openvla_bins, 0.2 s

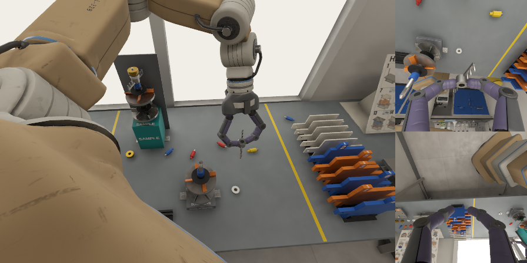R 449 248 180, 2 43 90, -100 -3 3, 24, tips 0 -21 146, 0 20 147. L 117 37 512, 12 89 44, 96 -22 17, 15, tips 0 17 129, 0 -15 130. Base. Head 48 50. Camera 610, 0 -64 -77

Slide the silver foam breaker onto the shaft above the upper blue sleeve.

128 128 128 128 128 128 49 128 128 128 128 128 128 109 137 100 127 168 176 1 128 128 128 128 128 128 128 128 128 128 128
